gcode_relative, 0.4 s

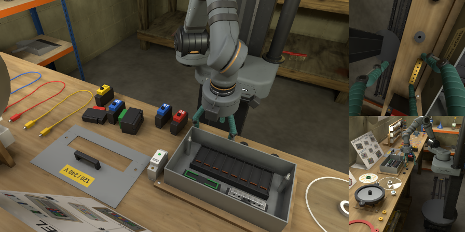R 388 89 856, -17 0 -99, 50 86 -8, 104. Camera 933 198 1401, -68 -32 -66, -45 89 3

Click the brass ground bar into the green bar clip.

G91 G1 X0.0 Y0.0 Z0.0 A0.0 B0.0 C0.0 S82.4
